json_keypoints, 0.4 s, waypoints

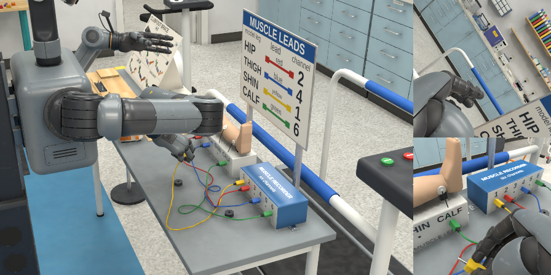R 437 93 92, 36 40 -84, 59 -80 -13, 6, tips 17 37 123, 25 60 124, 6 59 124, -13 42 57. L 441 331 390, 60 -80 -2, -78 -59 21, 96, tips 17 13 122, 29 -106 123, 6 -107 125, -18 -107 121. Base. Camera -83 -1361 941, 34 82 -46, 93 -38 0
{"right": {"points": [393.7, 44.5, 193.0, 429.4, 103.3, 93.8, 444.8, 82.4, 90.4], "thumb": [16.9, 36.6, 122.6], "index": [24.7, 60.0, 124.4], "middle": [5.6, 58.6, 124.2], "ring": [-13.5, 42.0, 56.7]}, "left": {"points": [369.7, 426.7, 392.9, 396.0, 296.5, 402.7, 486.6, 364.6, 378.1], "thumb": [16.8, 12.6, 122.0], "index": [29.1, -106.0, 123.5], "middle": [5.6, -106.9, 124.6], "ring": [-18.0, -107.0, 121.0]}, "base": [0.0, 0.0, 0.000]}

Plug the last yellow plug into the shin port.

{"right": {"points": [457.1, 99.8, 153.9, 499.1, 147.3, 51.6, 502.7, 128.4, 46.2], "thumb": [22.9, 71.6, 103.6], "index": [22.7, 38.8, 115.3], "middle": [5.6, 39.4, 114.0], "ring": [-13.4, 42.5, 56.6]}, "left": {"points": [369.7, 426.8, 392.5, 396.0, 296.6, 402.5, 486.7, 364.6, 377.8]}}
